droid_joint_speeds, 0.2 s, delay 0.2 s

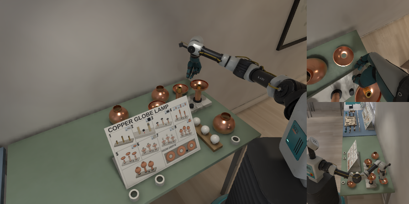R joints 28 74 67 66 -105 99, 369 -679 158, 32 51 -80, -42 -68 -60, 24, tips 15 27 124, 24 67 126, 6 67 125, -10 40 66, -22 39 60. Torso joints 278. Base. Camera 505 428 857, 7 -77 -64, -100 -6 -5

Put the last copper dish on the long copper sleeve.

[0.05, -0.08, -0.10, -0.15, 0.00, 0.15, 0.75, 0.000, 0.000, 0.000, 0.000, 0.000, 0.000, 0.000, 0.000, 0.000, 0.000, 0.000, 0.000, 0.000, 0.000, 0.000, 0.000, 0.000, 0.000, 0.00]
